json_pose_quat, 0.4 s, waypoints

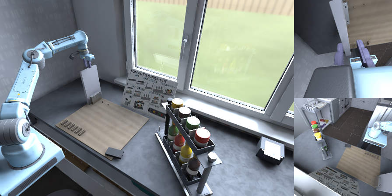R 674 201 332, -1 -2 -100, 0 -100 2, 31. Base. Camera -76 -800 886, 69 43 -58, 54 -84 1
{"arm": {"position": [0.674, 0.201, 0.332], "rotation": [0.012, 1.000, 0.000, -0.004], "gripper": 0.031}, "base": [0.000, 0.000, 0.000]}

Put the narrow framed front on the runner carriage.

{"arm": {"position": [0.679, 0.211, 0.331], "rotation": [0.010, 1.000, 0.000, -0.003]}}
